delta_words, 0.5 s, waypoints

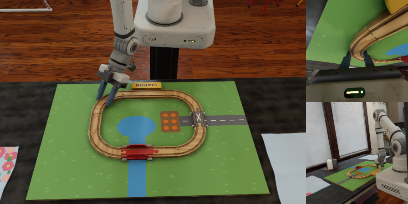R -181 802 750, -39 77 -50, 79 1 -61, 38. Camera 828, 0 74 68, 100 0 0

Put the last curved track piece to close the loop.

R down 1 tipaway 0 open 14
